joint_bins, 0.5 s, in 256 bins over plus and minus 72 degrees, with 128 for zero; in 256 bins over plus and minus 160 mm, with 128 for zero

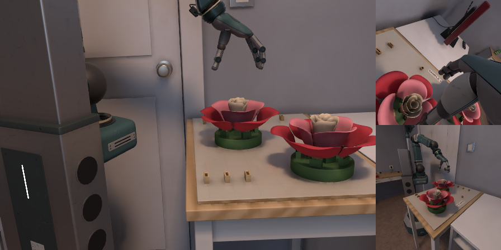R joints 60 -15 127 30 -1, 273 -345 225, -1 0 -100, 50 -86 0, 96, tips 15 -13 123, 21 106 124, 4 107 125. Torso joints 477. Base. Camera -610 -664 329, 85 46 -27, 46 -88 -5

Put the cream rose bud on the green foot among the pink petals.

128 127 125 132 128 255 128 128 128 128 128 128 128 128 128 128 128 128 128
